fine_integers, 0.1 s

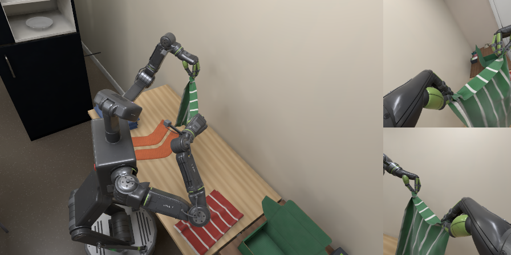R 405 10 1346, 31 74 -60, 76 20 63, 0, tips 15 41 124, 22 51 126, 5 48 126, -13 47 122, -28 48 109. L 472 266 1403, 26 -29 -92, -71 59 -39, 0, tips 14 -40 125, 22 -49 125, 4 -48 126, -13 -47 122, -28 -49 109. Base. Camera -4 -795 2217, 31 62 -72, 94 -31 14
40492,1019,134559,-13730,-23297,-13374,0,1486,4113,12421,2170,5061,12576,518,4843,12618,-1264,4686,12198,-2759,4843,10876,47249,26641,140323,-12415,26997,-5805,0,1443,-3966,12478,2201,-4946,12543,440,-4842,12589,-1253,-4702,12179,-2792,-4860,10949,0,0,0

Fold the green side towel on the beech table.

40096,1214,135076,-15199,-22479,-12219,0,2054,7912,10198,1831,2637,11368,493,3589,11879,-1263,4758,12196,-2750,4839,10877,47773,27415,139186,-12368,27354,-5759,0,2074,-7946,10170,1798,-2704,11390,558,-3628,11882,-1252,-4771,12177,-2779,-4926,10926,1,1,0
